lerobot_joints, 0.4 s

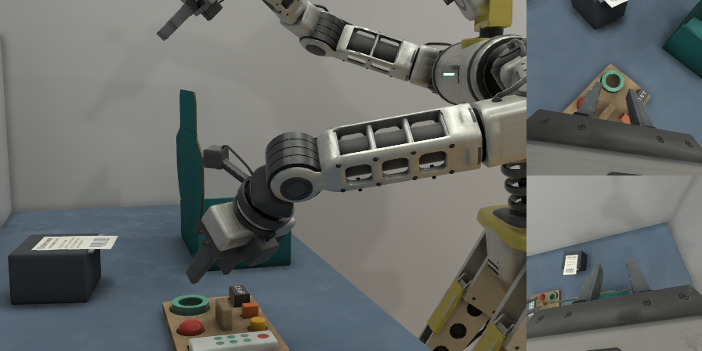R joints 107 15 -71 62 -111 80 32, 646 -58 409, 68 18 -71, 26 -97 0, 39. L joints 56 76 -66 82 -59 49 -58, 514 400 81, 50 -50 -71, -71 -71 1, 42. Torso joints 377. Base. Camera 431 1190 329, 2 -99 -16, -100 -2 0
{"right_j1.pos": 106.5, "right_j2.pos": 14.9, "right_j3.pos": -70.7, "right_j4.pos": 62.1, "right_j5.pos": -110.8, "right_j6.pos": 80.0, "right_j7.pos": 31.9, "right_grip.pos": 36, "left_j1.pos": 55.5, "left_j2.pos": 76.2, "left_j3.pos": -66.4, "left_j4.pos": 81.8, "left_j5.pos": -58.6, "left_j6.pos": 48.7, "left_j7.pos": -58.1, "left_grip.pos": 38, "t1.pos": 376.7, "forward.pos": 0.0, "left.pos": 0.0, "turn_left.pos": 0.0}

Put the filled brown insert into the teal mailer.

{"right_j1.pos": 106.5, "right_j2.pos": 14.9, "right_j3.pos": -70.7, "right_j4.pos": 62.1, "right_j5.pos": -110.8, "right_j6.pos": 80.0, "right_j7.pos": 31.9, "right_grip.pos": 36, "left_j1.pos": 55.9, "left_j2.pos": 73.7, "left_j3.pos": -63.9, "left_j4.pos": 72.3, "left_j5.pos": -53.0, "left_j6.pos": 61.7, "left_j7.pos": -73.9, "left_grip.pos": 38, "t1.pos": 376.7, "forward.pos": 0.0, "left.pos": 0.0, "turn_left.pos": 0.0}
